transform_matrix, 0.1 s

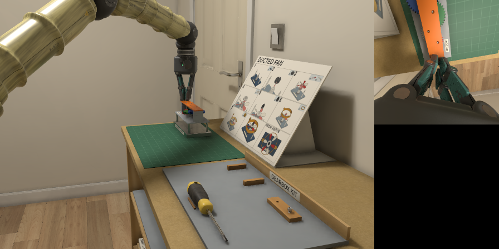R 987 -183 114, 0 2 -100, -35 94 1, 7. Base. Camera -169 -917 360, 82 52 -25, 53 -85 -1
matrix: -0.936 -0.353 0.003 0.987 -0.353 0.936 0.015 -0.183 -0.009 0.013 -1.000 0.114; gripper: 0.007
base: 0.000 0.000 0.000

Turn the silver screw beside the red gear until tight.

matrix: -0.992 0.128 0.002 0.989 0.128 0.992 0.009 -0.187 0.000 0.009 -1.000 0.114; gripper: 0.000
